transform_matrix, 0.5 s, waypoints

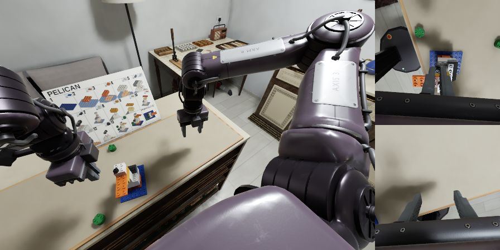R 426 -275 128, 0 0 -100, -26 -96 0, 59. L 400 79 207, 0 0 -100, 95 -32 0, 8. Base. Camera 121 -45 581, 56 -38 -73, -56 -83 0
right matrix: 0.964 -0.265 -0.003 0.426 -0.265 -0.964 0.000 -0.275 -0.003 0.001 -1.000 0.128; gripper: 0.059
left matrix: 0.322 0.947 0.004 0.400 0.947 -0.322 0.004 0.079 0.005 0.003 -1.000 0.207; gripper: 0.008
base: 0.000 0.000 0.000

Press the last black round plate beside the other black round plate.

right matrix: 0.964 -0.265 -0.002 0.426 -0.265 -0.964 -0.001 -0.276 -0.001 0.002 -1.000 0.128
left matrix: 0.270 0.963 -0.002 0.393 0.963 -0.270 0.004 0.011 0.003 -0.003 -1.000 0.206; gripper: 0.000
